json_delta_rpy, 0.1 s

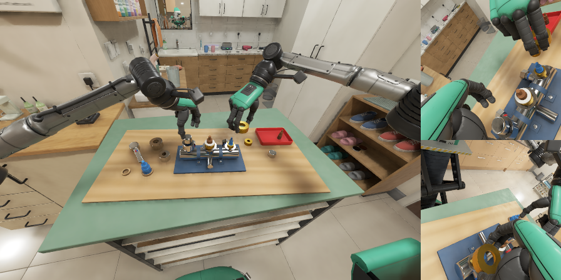R 495 -208 1049, 0 -1 -100, -41 91 0, 41, tips 14 19 124, 24 75 126, 6 75 125, -10 43 56, -22 42 51. L 514 -26 1042, -1 0 -100, -81 58 0, 58, tips 15 -10 124, 24 -83 125, 6 -83 125, -10 -41 66, -21 -39 60. Base. Head -11 36. Camera 127 -18 1334, 73 -16 -67, -19 -98 2

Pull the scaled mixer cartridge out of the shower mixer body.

{"right": {"position": {"x": -2.0, "y": -15.6, "z": -15.8}, "rotation": {"roll": 0.0, "pitch": 0.1, "yaw": -8.1}, "grip": 0.28}, "left": {"position": {"x": -0.4, "y": -16.3, "z": -2.8}}}
